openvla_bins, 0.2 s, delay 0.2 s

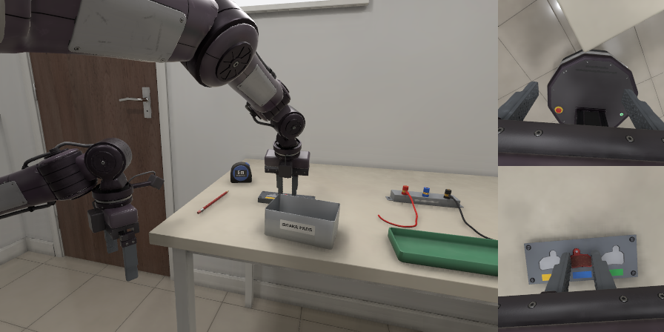R 106 71 753, 8 84 53, 97 7 -25, 26. L -258 187 550, -1 97 25, 66 19 -72, 110. Camera 1044, 1 -97 -25

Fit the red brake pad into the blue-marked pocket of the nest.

128 128 128 128 128 128 35 128 128 128 128 128 128 255
